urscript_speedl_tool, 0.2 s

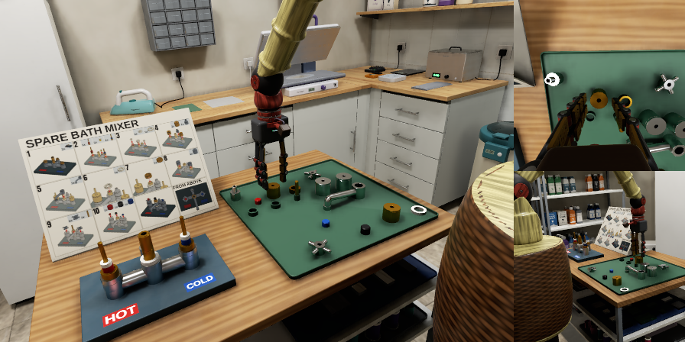R 15 422 847, 0 100 0, 88 0 47, 52. Base. Camera 486, -3 42 91, 100 7 0

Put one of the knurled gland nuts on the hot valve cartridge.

speedl(in_tool([0.003, -0.001, 0.077, 0.00, 0.00, 0.00]), a=5)
rq_move(154)
set_base([0.000, 0.000, 0.00])
